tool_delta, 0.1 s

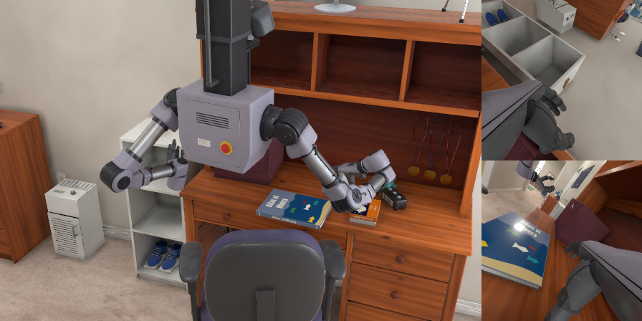R 421 1090 1935, -14 98 16, -76 -21 61, 96, tips 15 -30 112, 28 123 113, 5 125 114, -18 124 110, -43 118 90. L -305 955 2082, 5 -68 74, 29 -70 -66, 42, tips 15 -19 124, 23 -75 125, 5 -75 125, -13 -76 122, -34 -76 109. Base. Camera 1930, 0 44 90, 100 1 0

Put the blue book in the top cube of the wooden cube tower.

R499448490507505484500t500500500i500500500m500500500r500499501l500500500 L500500500500500500501t500500500i500500499r500500500l500500500
